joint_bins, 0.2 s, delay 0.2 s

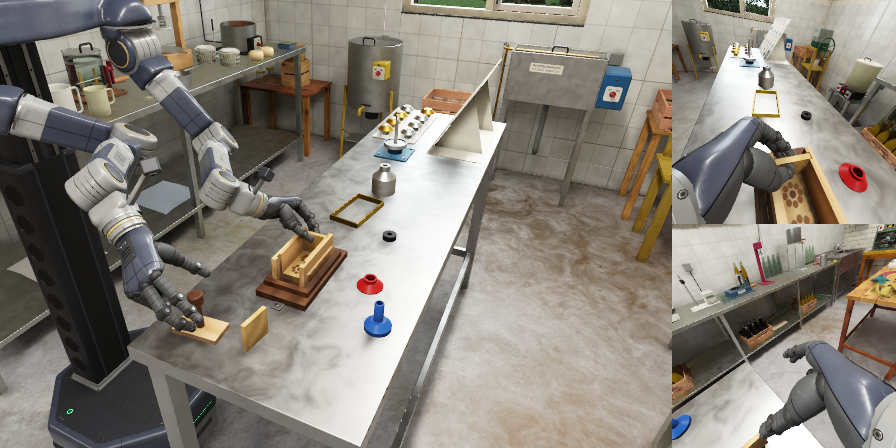R joints -45 61 83 98 -29 -53 19, 628 -266 188, 61 35 -71, 50 -87 0, 96, tips 15 -11 123, 24 105 125, 6 106 125, -10 40 66, -22 39 59. L joints 1 44 -58 64 -19 -97 152, 625 120 75, 70 3 -71, 4 -100 0, 5, tips 15 -34 124, 24 -54 125, 6 -55 125, -10 -43 55, -22 -42 51. Torso joints 655. Base. Camera 1055 -689 669, -35 77 -53, 91 42 1

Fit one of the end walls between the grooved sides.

133 124 124 126 143 116 113 202 128 141 129 128 117 129 128 118 128 128 128 128 128 128 128 128 128 128 127 128 129 128 0 126 138 131 129 124 130 128 125 130 128 128 128 128 128 128 128 128 128 128
